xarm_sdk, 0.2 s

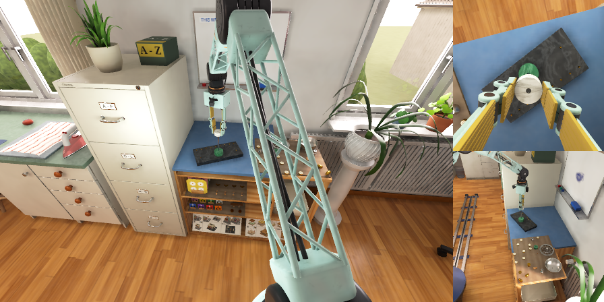R 905 -318 209, 0 0 -100, 87 50 0, 46. Base. Camera 53 164 817, 66 -42 -62, -54 -84 0
arm.set_servo_cartesian([905.4, -318.1, 209.0, -179.9, -0.1, 120.0])
arm.set_gripper_position(223)
base.move(0.0, 0.0, 0.0)

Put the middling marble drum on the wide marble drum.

arm.set_servo_cartesian([905.4, -318.1, 193.5, -179.9, -0.1, 120.0])
arm.set_gripper_position(175)
base.move(-0.1, 0.0, 0.0)
